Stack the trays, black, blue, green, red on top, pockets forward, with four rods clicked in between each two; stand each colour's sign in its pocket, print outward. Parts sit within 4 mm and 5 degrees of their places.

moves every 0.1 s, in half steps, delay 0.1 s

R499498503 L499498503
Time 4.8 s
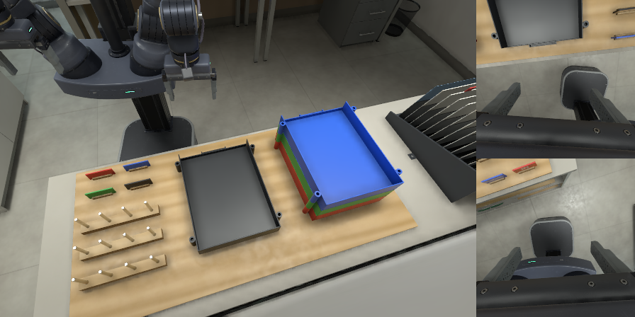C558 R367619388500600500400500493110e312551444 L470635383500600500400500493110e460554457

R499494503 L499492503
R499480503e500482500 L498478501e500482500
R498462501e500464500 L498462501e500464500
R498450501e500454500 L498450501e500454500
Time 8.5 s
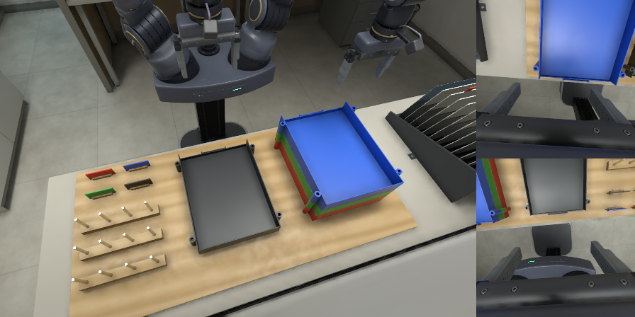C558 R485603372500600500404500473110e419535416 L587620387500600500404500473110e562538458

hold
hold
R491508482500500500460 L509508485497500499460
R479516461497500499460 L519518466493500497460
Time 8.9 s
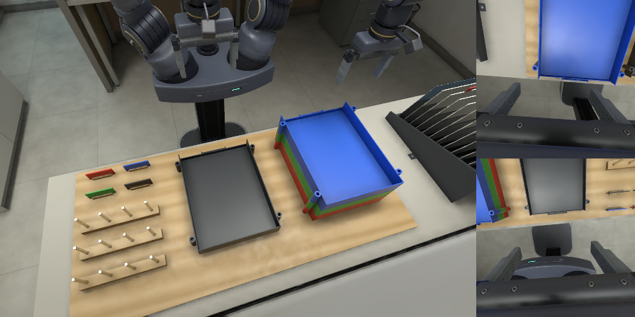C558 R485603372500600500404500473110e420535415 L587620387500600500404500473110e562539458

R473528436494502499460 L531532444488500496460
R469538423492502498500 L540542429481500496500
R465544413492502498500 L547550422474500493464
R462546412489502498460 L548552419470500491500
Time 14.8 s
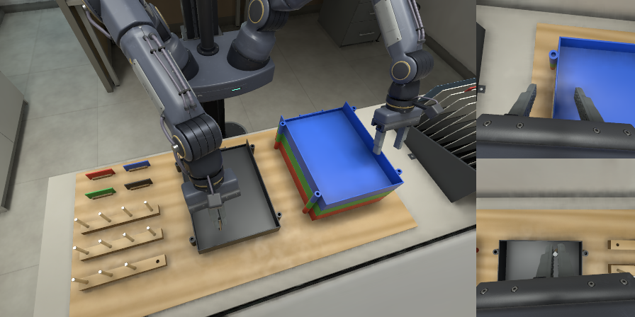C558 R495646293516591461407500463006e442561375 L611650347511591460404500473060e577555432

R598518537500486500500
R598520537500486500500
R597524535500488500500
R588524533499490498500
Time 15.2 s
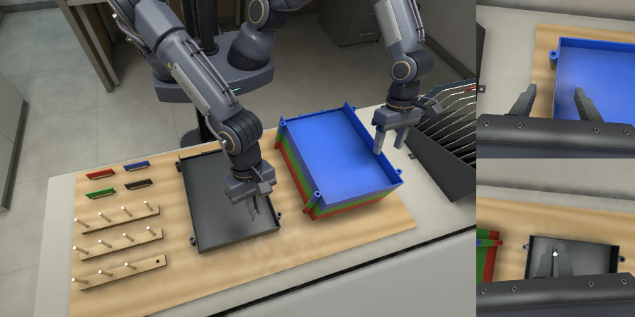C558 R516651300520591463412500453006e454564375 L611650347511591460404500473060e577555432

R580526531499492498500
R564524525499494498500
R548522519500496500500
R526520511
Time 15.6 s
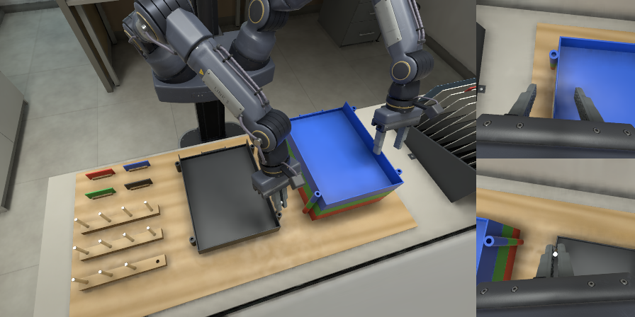C558 R533657307522591464414500448006e467571376 L611650347511591460404500473060e577555432

R508518505
hold
R496502501
hold
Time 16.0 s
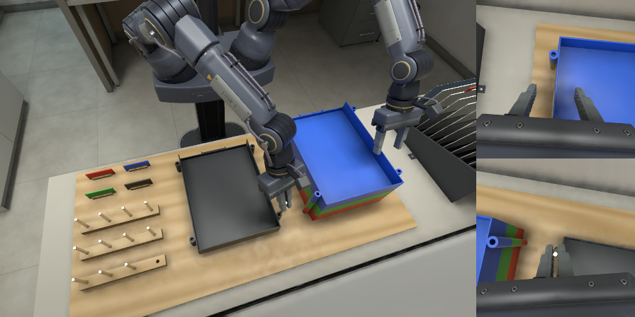C558 R534659307522591464415500448006e468573375 L611650347511591460404500473060e577555432

hold
R497498502
hold
R497502502
R497508502
R497514502
R496516501
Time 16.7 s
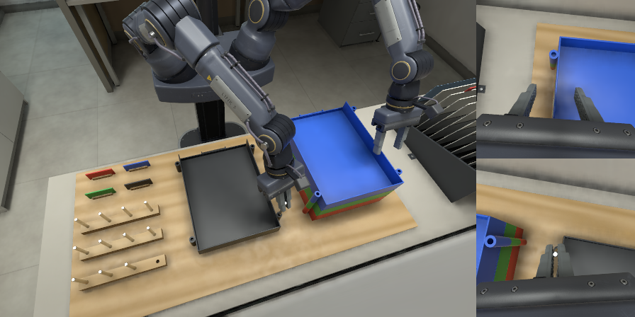C558 R534661307522591464415500448006e468573375 L611650347511591460404500473060e577555432

R496518501
R497520502
R497518502
R497516502
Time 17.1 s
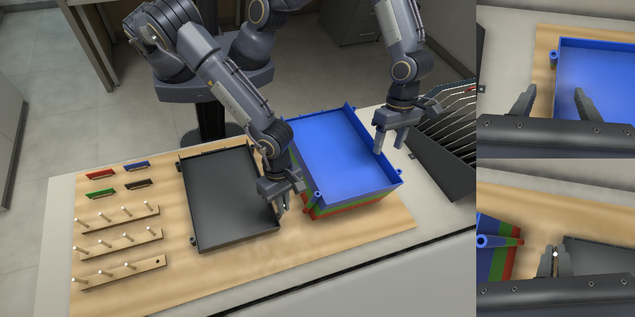C558 R534665307522591464415500448006e469575375 L611650347511591460404500473060e577555432

R497516502
R497514502
R498502501
R498490504
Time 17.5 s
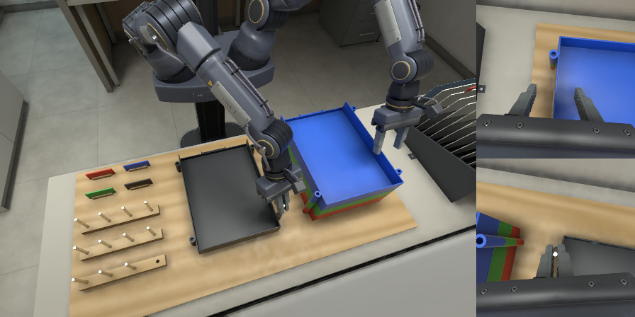C558 R534665307522591464415500448006e469575374 L611650347511591460404500473060e577555432

R498488504
hold
hold
R498494501
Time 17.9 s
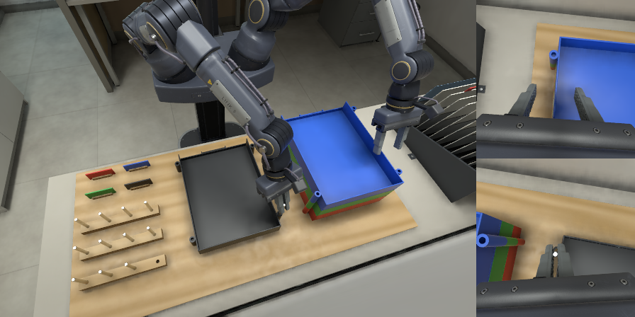C558 R534664307522591464415500448006e469574375 L611650347511591460404500473060e577555432

R497496499500500500524
R497500502
R497502502
hold
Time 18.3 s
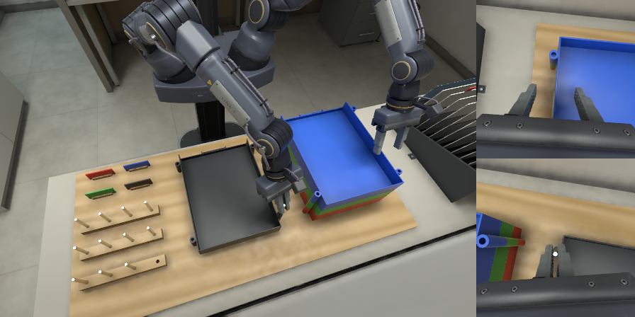C558 R534664307523590464415501448022e469574375 L611650347511591460404500473060e577555432

hold
R497496502
R497490502
R497472502
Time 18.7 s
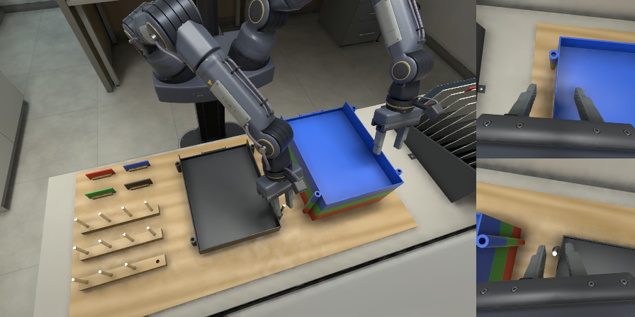C558 R534664307522591464415500448030e469574375 L611650347511591460404500473060e577555432

R494454502
R481440500
R463440498500502500500
R431454492501506502500
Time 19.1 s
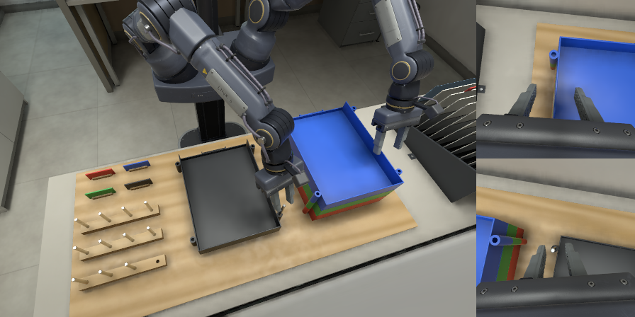C558 R530652307522591464414500449030e464568377 L611650347511591460404500473060e577555432

R404474488503510501500
R390486488503512501500
R387490488503514501500
R387494488503514501500
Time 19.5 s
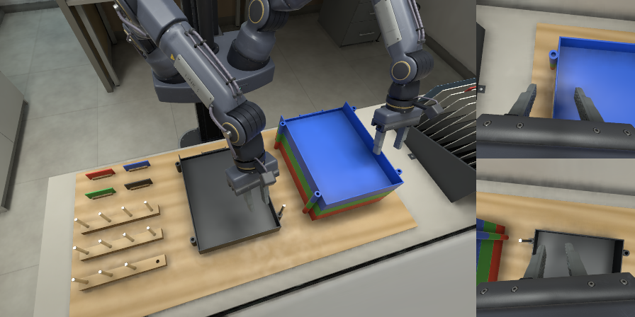C558 R509649304518591464410501456030e451560378 L611650347511591460404500473060e577555432

R387498488504516502500
R387502488504518502500
R385504489504518502500e442492499
R388506489503516501500
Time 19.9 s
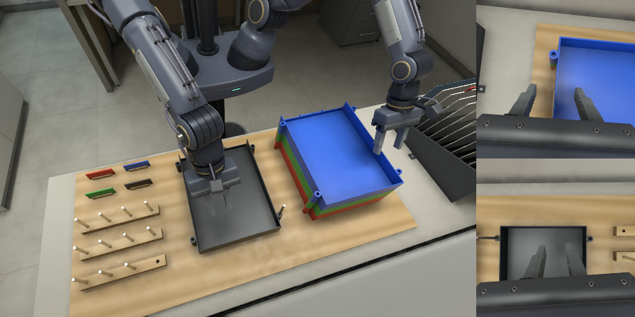C558 R489649301514592464406500466030e443557379 L611650347511591460404500473060e577555432

R390508488503516501500
R390512488504516502500
R393518489504516502500
R394524488503514501500
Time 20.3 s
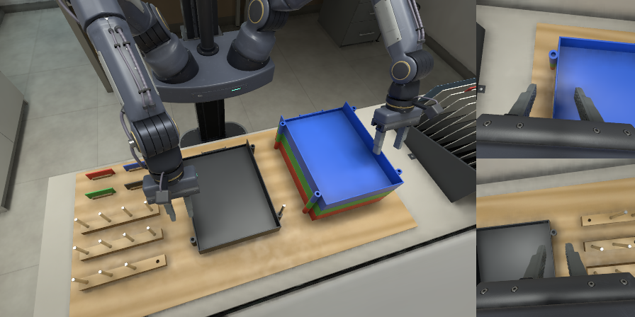C558 R466651298509593465403500477030e431556379 L611650347511591460404500473060e577555432

R397534488503512501500
R414550492503510501500
R437564495501508502500
R468566499
